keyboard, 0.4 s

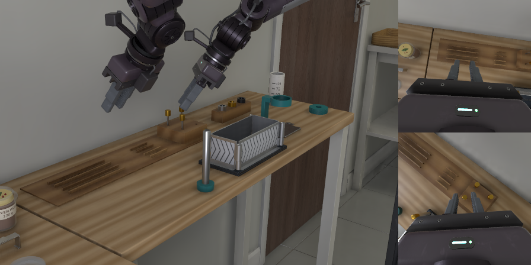R -28 398 1307, -56 83 -6, -11 0 99, 30. L -162 320 1036, -47 82 32, 57 0 82, 24. Base. Camera 503, 1 34 94, 100 -2 0

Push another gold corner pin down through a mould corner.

R> a3 f9
